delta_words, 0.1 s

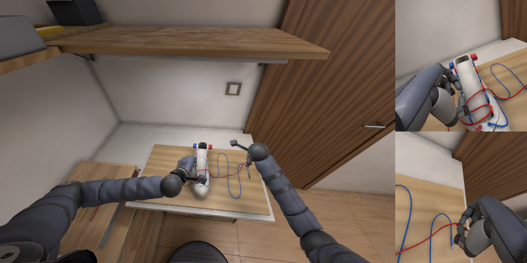R 270 610 378, -3 100 -9, 58 9 81, 0, tips 18 37 106, 19 53 107, 6 45 63, -10 43 56, -22 42 51. L -8 582 332, 33 91 24, -1 25 -97, 5, tips 17 -33 106, 18 -61 108, 6 -43 74, -10 -40 66, -22 -39 60. Base. Camera 1561, 0 70 71, 100 0 0

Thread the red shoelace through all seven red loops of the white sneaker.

R right 23 up 23 near 1 tipnear 2 ccw 9 tipleft 1t500505497i501495497m500500501r500500500l500500500 L right 12 down 6 near 12 tipaway 2 ccw 2 tipleft 8 open 1t500501500i500500500m500500500r500500500l500500499 B500500500
